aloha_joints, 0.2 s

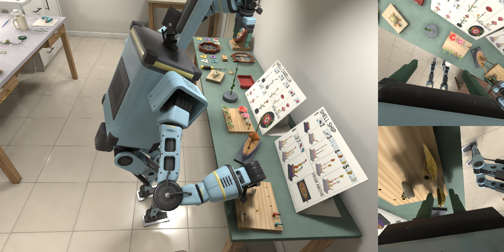R joints -13 52 43 119 86 -91 115, 296 -470 45, 16 39 -91, -93 37 0, 38. L joints 144 15 -80 69 -69 115 -119, 504 81 443, 0 0 -100, 0 -100 0, 110. Torso joints 416. Base. Camera -170 -936 890, 30 69 -66, 94 -33 8
[2.518, 0.258, -1.395, 1.200, -1.196, 2.003, -2.071, 1.00, -0.225, 0.900, 0.749, 2.072, 1.497, -1.592, 2.002, 0.35, 0.416, 0.000, 0.000, 0.000]

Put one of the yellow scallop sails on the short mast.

[2.518, 0.258, -1.395, 1.200, -1.196, 2.003, -2.071, 1.00, -0.225, 0.900, 0.749, 2.072, 1.498, -1.593, 2.001, 0.12, 0.416, 0.000, 0.000, 0.000]
